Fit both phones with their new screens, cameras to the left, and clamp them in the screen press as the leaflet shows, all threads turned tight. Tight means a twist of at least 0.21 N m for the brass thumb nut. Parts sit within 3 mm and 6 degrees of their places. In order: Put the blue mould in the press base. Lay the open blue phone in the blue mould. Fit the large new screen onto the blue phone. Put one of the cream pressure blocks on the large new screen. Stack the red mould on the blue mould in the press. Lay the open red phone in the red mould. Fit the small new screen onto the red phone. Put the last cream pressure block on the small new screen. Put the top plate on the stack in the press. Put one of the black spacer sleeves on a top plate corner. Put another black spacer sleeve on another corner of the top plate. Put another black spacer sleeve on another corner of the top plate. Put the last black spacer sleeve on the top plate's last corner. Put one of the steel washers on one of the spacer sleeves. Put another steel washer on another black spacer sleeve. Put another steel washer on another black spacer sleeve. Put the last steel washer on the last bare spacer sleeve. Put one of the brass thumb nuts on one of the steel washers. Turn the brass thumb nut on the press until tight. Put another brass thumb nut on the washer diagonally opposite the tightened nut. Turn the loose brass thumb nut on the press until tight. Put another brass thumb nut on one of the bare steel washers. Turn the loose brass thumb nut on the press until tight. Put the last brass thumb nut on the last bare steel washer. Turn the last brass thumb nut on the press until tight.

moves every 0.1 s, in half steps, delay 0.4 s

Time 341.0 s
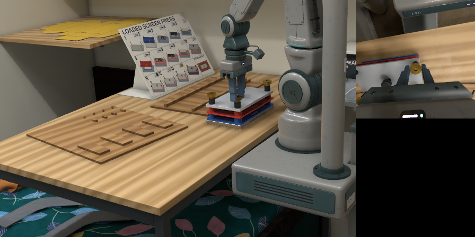C519 R536631667499600500436500423041e574511615

R500500500500404500500
R500500500500394500500
R500500500500392500500
R500498500500390500500
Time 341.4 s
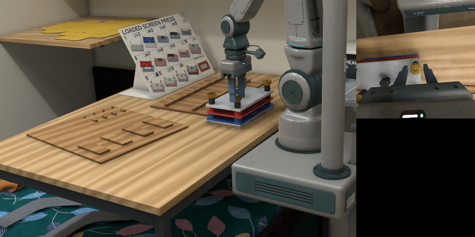C519 R536631667499600500454500411041e574511615

R500498500500390500500
R500500500500390500500
R500500500498392499500
R500500500498392499500
